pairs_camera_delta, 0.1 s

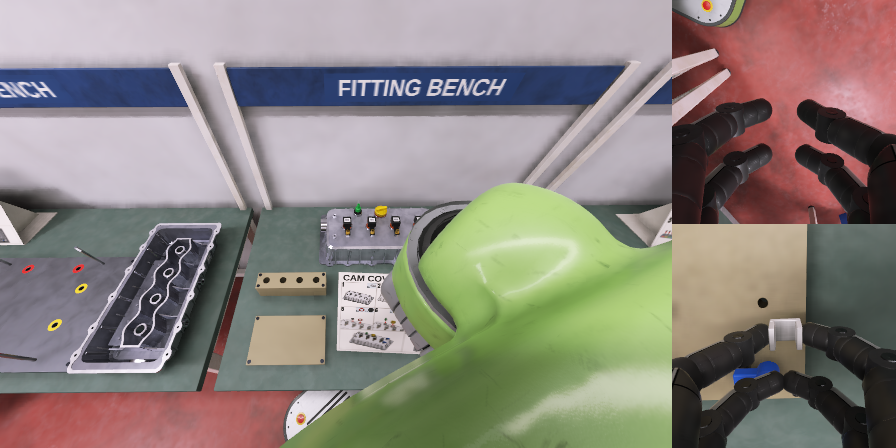R 609 214 792, 0 62 79, -100 0 0, 17, tips 19 -15 147, 18 18 147, -18 6 143, -18 -7 143. L -461 623 331, 0 62 78, -46 69 -55, 16, tips 18 16 147, 18 -16 147, -18 -16 147, -18 17 147. Base. Head -38 52. Camera 814, 0 -62 -78

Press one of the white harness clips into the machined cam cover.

R: position x=-43 y=-24 z=+8 rotation rx=-0.1 ry=-0.1 rz=+0.1 grip=-15 thumb thumb_x=+0 thumb_y=+8 thumb_z=-3 index index_x=+0 index_y=-11 index_z=-3 middle middle_x=+0 middle_y=-1 middle_z=-1 ring ring_x=+0 ring_y=+1 ring_z=-1 | L: position x=+0 y=+0 z=+0 rotation rx=+0.0 ry=+0.1 rz=-0.1 grip=+1 thumb thumb_x=+0 thumb_y=+0 thumb_z=+0 index index_x=+0 index_y=+0 index_z=+0 middle middle_x=+0 middle_y=+0 middle_z=+0 ring ring_x=+0 ring_y=+0 ring_z=+0 | base forward=+0 left=+0 turn_left=+0.0
